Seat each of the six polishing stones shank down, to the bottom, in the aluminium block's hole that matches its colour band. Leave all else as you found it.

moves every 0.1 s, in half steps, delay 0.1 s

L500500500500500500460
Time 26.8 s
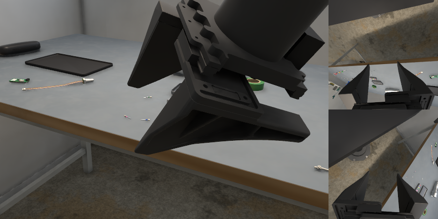C524 R495526309460588526487466593075 L410536372542590507430528565075

R514502521509490495500 L521502507501514498460
R536506554526476489500 L553508518505536495460
R557510592541462482500 L586512534509556489469
R571514613551452475500 L610514544513570486500
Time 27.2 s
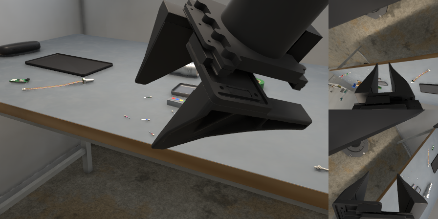C524 R499527315461587531475458587075 L416537374545589501441528576018

R577514620555448468500 L619514546512576484500
R578516622554446464500 L621516541512580482500
R578516622554448462500 L621518539511580478500
R576518622553448458500 L618518538510578476500
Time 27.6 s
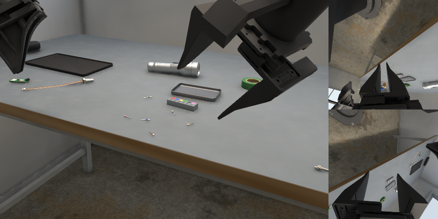C524 R514530338465581548438442552075 L438540382551585485489524596016

R578518622552450454500 L619520540510576475500
R578518622551450453500 L621520539511576472500
R578518622550452449500 L618524538508574471500
R578522622550454447500 L614526535508568471500
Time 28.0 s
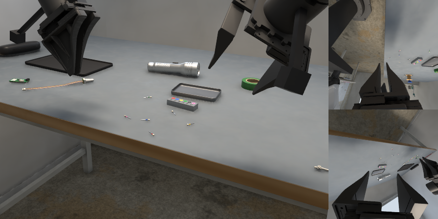C524 R528533361470571564410456507075 L461543391552578465542512590016

R573530613546458448500 L599534528505558474500
R569540599540464451500 L581540523504548478500
R551548571529474463500 L555548512500534485500
R527554538515486479500 L532552502498518492500
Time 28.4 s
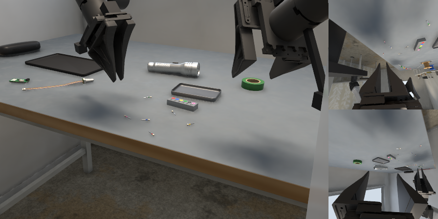C524 R541539381474560576404492474075 L479549398550571451573497569016

R510544514 L513544494497508497500
R507528504
hold
R501520498498498501500
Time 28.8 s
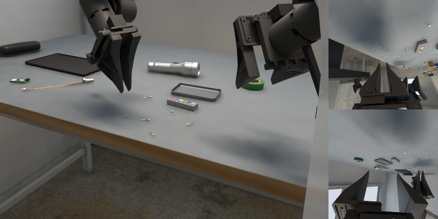C524 R544543385475558578405500470075 L482554399549570449576495565016

hold
hold
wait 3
R499510498498500501500 L499536490498512501500
R498502501500500500500 L497560488501520502500
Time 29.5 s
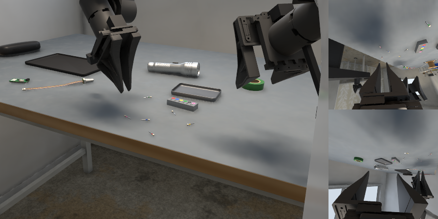C524 R543543385475558578405500470075 L482555399549570448576495564016

R502500499 L499568490501520502500
L500552492500516500500
L501530496500510500500
hold
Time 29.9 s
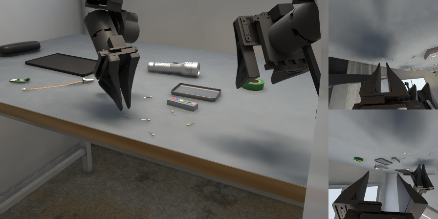C524 R543543385475558578405500470075 L481565397542570443583494555016

hold
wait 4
L500518494496502501500
L500526494494500502500
L500528494
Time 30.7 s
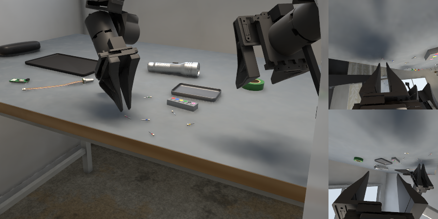C524 R543543385475558578405500470075 L481565397542570443584494555016

L503524495
hold
L498516494
hold
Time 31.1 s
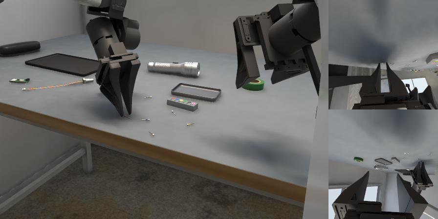C524 R543543385475558578405500470075 L482568398542570443584494555016

hold
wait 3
L498514492497500503490
hold
hold
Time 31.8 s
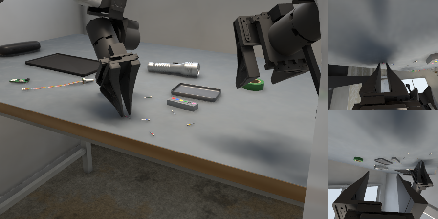C524 R543543385475558578405500470075 L481568397542570442584495555012

L498514494496500501497
hold
hold
hold
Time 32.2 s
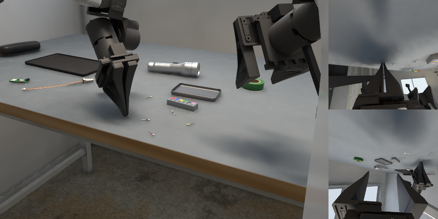C524 R543543385475558578405500470075 L481568397542570442583495555002

hold
hold
L498514494497500503514
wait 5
L496488495496498499500
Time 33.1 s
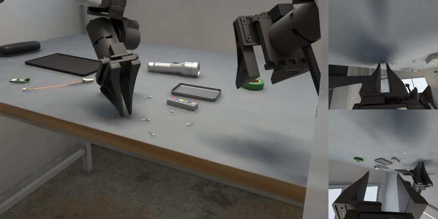C524 R543543385475558578405500470075 L482568397543570442583494555016

L496468499495494495500
L499466498494492493500
L501474504495492491500
L502478508
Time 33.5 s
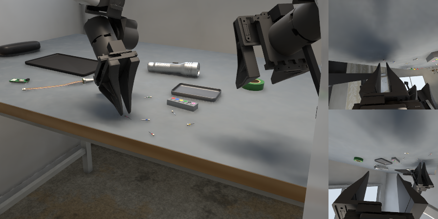C524 R543543385475558578405500470075 L481566397545567441582496557016

L503478510500496494500
hold
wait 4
L502500506502500499500
L500516506502500501500
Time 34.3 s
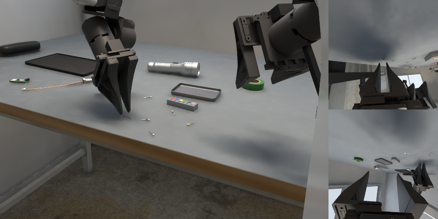C524 R543543385475558578405500470075 L481566397547565441581495559016

L500522506502500501500
L497524505
L494524502
hold
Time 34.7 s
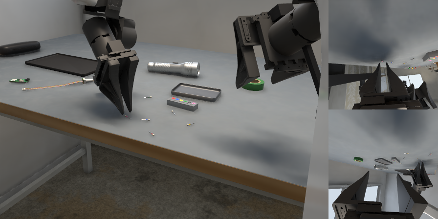C524 R543543385475558578405500470075 L481567398548566442581493558016

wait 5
L493516496497500505500
L492514494
L493516496
L493520498
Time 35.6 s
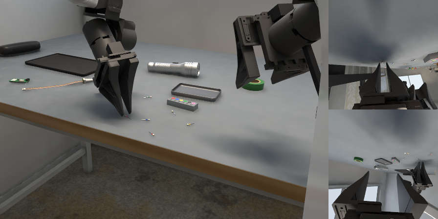C524 R543543385475558578405500470075 L481567398547566442581494558016

hold
L498516499
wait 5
L496516499499500502490
hold
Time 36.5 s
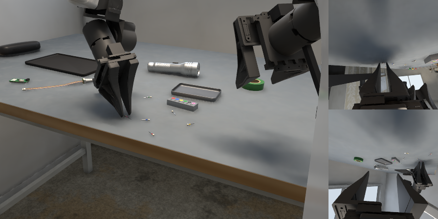C524 R543543385475558578405500470075 L481568398547566442581494558016

hold
hold
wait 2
L499474498496490509500
L503440495492476517500
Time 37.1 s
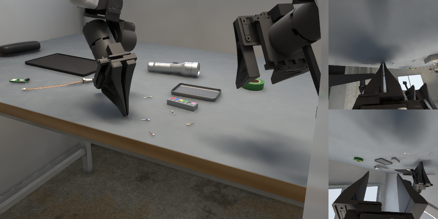C524 R543543385475558578405500470075 L481568398547566442581494558003

L503430497489460528500
L510436497485450535500
L513450496481442536500
L513462496477438537500
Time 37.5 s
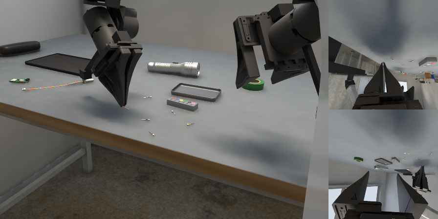C524 R543543385475558578405500470075 L481561396547569446563516576003

L509484495474436540500
L509500495471434543500
L513506503470430540500
L514508506469428538500
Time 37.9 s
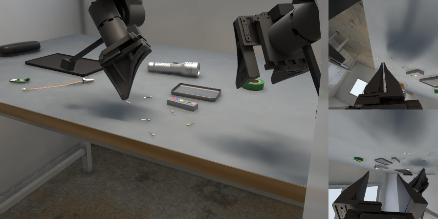C524 R543543385475558578405500470075 L482557395549574454518544588003

L518510505467428536500
L519512509465426537500
L525510514465426532500
L528506519467426530500
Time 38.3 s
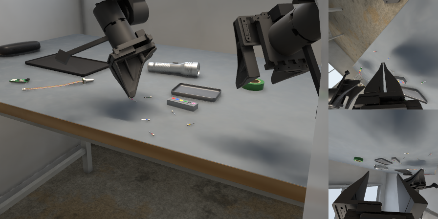C524 R543543385475558578405500470075 L486557396552576462464560571003

L532504524468424526500
L537504529465424524500
L542508526463424523500
L546508524462426521500
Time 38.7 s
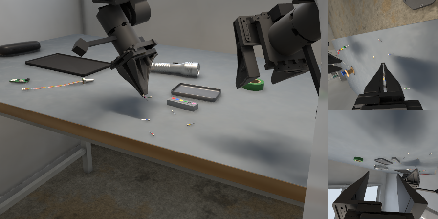C524 R543543385475558578405500470075 L492556399556578471427562528003

L547510528464424518500
L549514528461426517500
L553520527461426515500
L556518524460428513500
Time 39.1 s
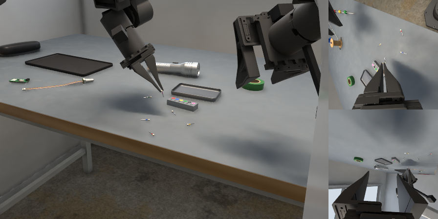C524 R543543385475558578405500470075 L502555405559578480420553472003

L558516521463434510500
L553522518465440508500
L547528518468448505500
L538528516476458503500
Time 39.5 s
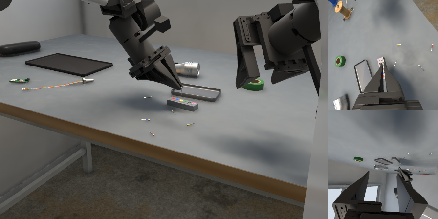C524 R543543385475558578405500470075 L513556410562578488441536427003

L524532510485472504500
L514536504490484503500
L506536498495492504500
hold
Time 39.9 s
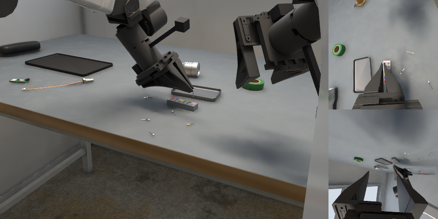C524 R543543385475558578405500470075 L518558413564577493458526413003

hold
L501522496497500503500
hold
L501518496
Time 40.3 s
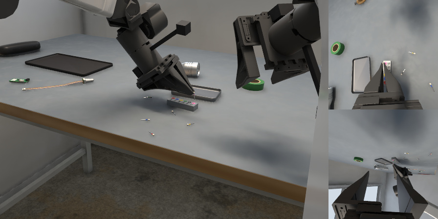C524 R543543385475558578405500470075 L519559413564577493460526412003

hold
hold
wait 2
L494480500515510500500
L486454502532522497500
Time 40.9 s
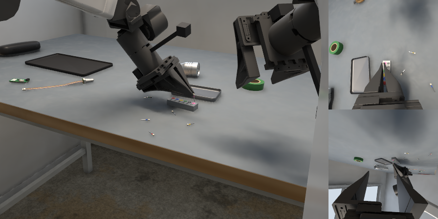C524 R543543385475558578405500470075 L518560413563577493459526412003

L482448497551536496500
L484456496561544495500
L484466502568546498500
L482474503568548500500
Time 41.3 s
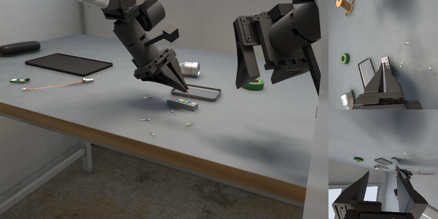C524 R543543385475558578405500470075 L515556412563578502440550438003

L481482497569548502500
L481488493568548504500
L480490489567548508500
L479490491567548510500
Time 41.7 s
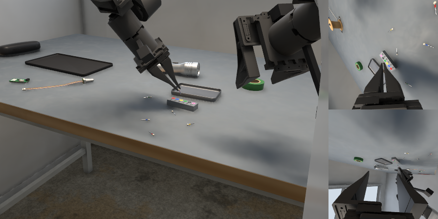C524 R543543385475558578405500470075 L510556411563576516425565487003

L477490492568546512500
L477490492568544512500
L479488491566544515500
L476490490567542517500
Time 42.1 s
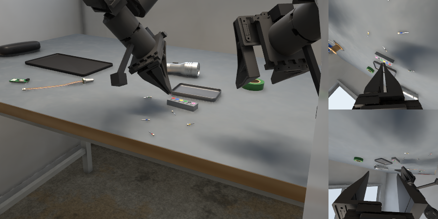C524 R543543385475558578405500470075 L505557409563572529423552538003

L476494490567540517500
L476500490564538520500
L481508493555534518500
L486518494546528516500
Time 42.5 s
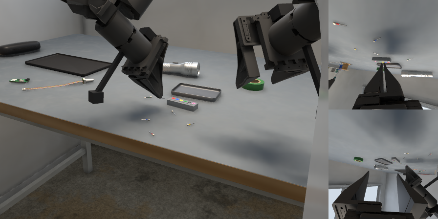C524 R543543385475558578405500470075 L500559408562567541434517573003

L490536493528516511500
L494544493512508507500
L499536498
L497528497501500504519
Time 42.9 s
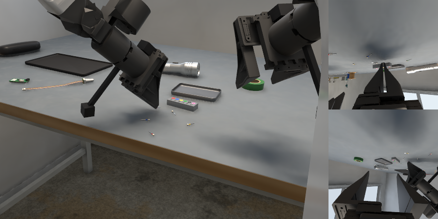C524 R543543385475558578405500470075 L498565407563564545441501581003

L494524493499500504500
hold
hold
hold
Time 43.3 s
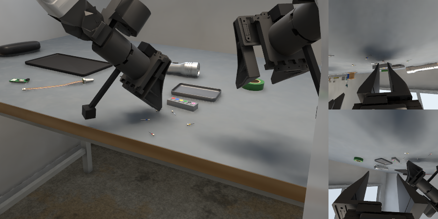C524 R543543385475558578405500470075 L499565407563563546441500581022

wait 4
L495496497500508500500
L496474501501516498494
L498474501501518498500
L495482504501514498500
L495486505503508497500
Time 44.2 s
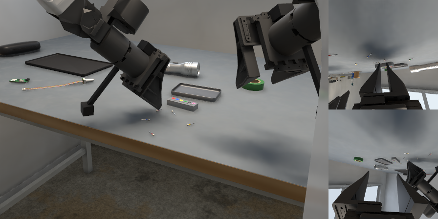C524 R543543385475558578405500470075 L498564407566563540447501585016

hold
hold
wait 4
L504500507503500497500
L505516509504498499500
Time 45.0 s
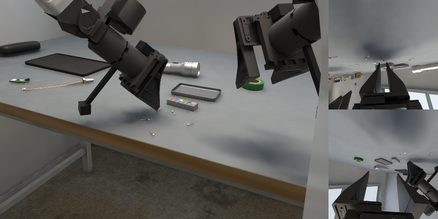C524 R543543385475558578405500470075 L498565407567563538450500587016

L505522509
L500526506
hold
L498518501499500502500
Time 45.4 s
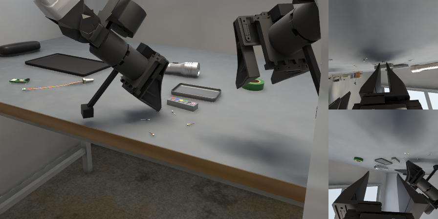C524 R543543385475558578405500470075 L499566408568562540450500586016

L498512501
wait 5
L498512501499500502490
hold
hold
L498512501499500502497
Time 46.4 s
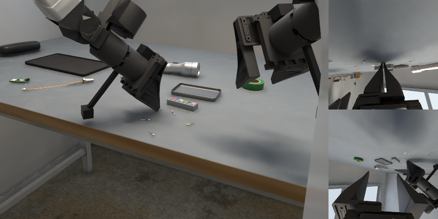C524 R543543385475558578405500470075 L499567408568562540450500586003

hold
hold
L498512501499500502509
L498512501499500502490
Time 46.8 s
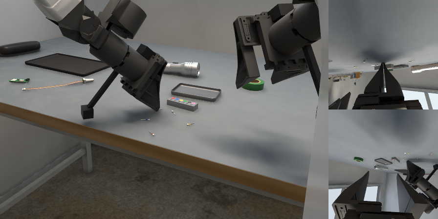C524 R543543385475558578405500470075 L499567408568562540450500586002

hold
L498512501499500502508
hold
hold
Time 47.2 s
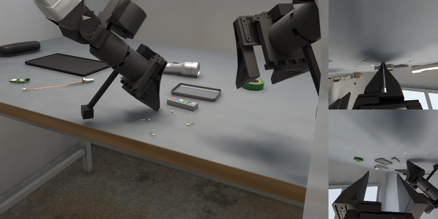C524 R543543385475558578405500470075 L499567408568562540450500586002

hold
hold
L505468505488492495500
L514432506474484489500
L521434509456474483500
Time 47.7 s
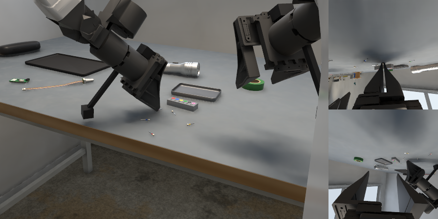C524 R543543385475558578405500470075 L499566408568562539448502586003

L524456512441464481500
L530472519434456479500
L532486518433454481500
L526502511430454486500
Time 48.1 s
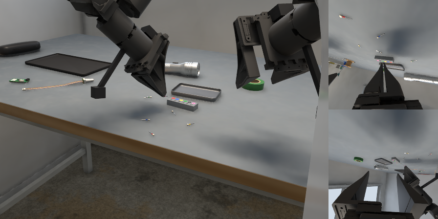C524 R543543385475558578405500470075 L503557409567567530434537565003

L521512507428454489500
L520514505429452491500
L521508507429450493500
L523502508430450495500
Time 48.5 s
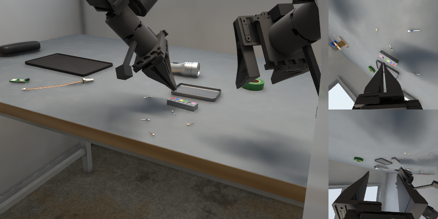C524 R543543385475558578405500470075 L509556411567572519425564517003

L524500510432450494500
L523502508432448496500
L522506506433450498500
L519510503434452502500
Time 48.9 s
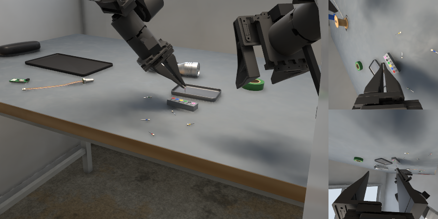C524 R543543385475558578405500470075 L514554412565575508432563462003

L516514500440456502500
L516518498449462504500
L515522500459470503500
L513526503473480501500
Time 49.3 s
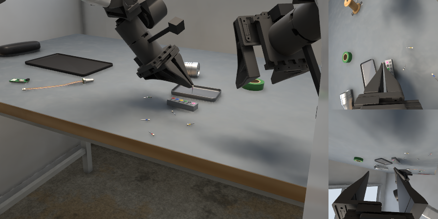C524 R543543385475558578405500470075 L518555412564576498450540423003

L510528499484490500500
L508524498
hold
hold
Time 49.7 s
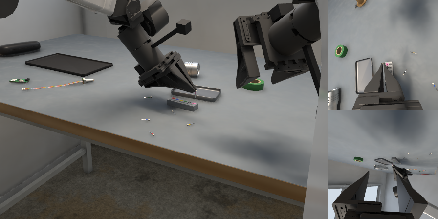C524 R543543385475558578405500470075 L520558413565576495457531415003

hold
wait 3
L496522495495500505500
L493532496496498507500
L494534493496498507500
